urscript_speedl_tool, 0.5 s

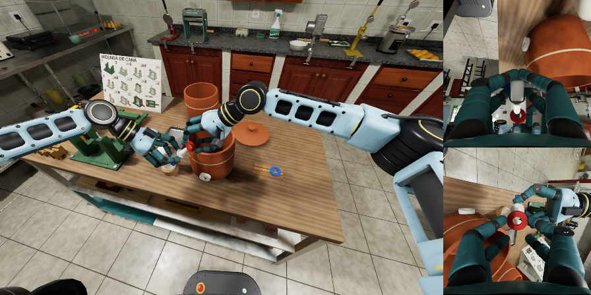R -86 349 337, -71 70 4, -70 -72 3, 31, tips 19 -23 131, 19 24 131, -19 22 131, -19 -21 130. L -153 408 322, 68 73 -3, 4 0 100, 0, tips 19 8 127, 19 -4 126, -19 -16 130, -19 16 131. Base. Camera 612, 0 74 67, 100 0 0

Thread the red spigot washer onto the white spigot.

speedl(in_tool([0.003, 0.000, 0.041, -0.01, 0.00, 0.00]), a=5) # right
rq_move(194) # right
set_thumb([0.000, 0.000, 0.000]) # right
set_index([0.000, 0.000, 0.000]) # right
set_middle([0.000, 0.000, 0.000]) # right
set_ring([0.000, 0.000, 0.000]) # right
speedl(in_tool([0.000, 0.000, 0.000, 0.00, 0.00, 0.00]), a=5) # left
rq_move(255) # left
set_thumb([0.000, 0.000, 0.000]) # left
set_index([0.000, 0.000, 0.000]) # left
set_middle([0.000, 0.000, 0.000]) # left
set_ring([0.000, 0.000, 0.000]) # left
set_base([0.000, 0.000, 0.000])
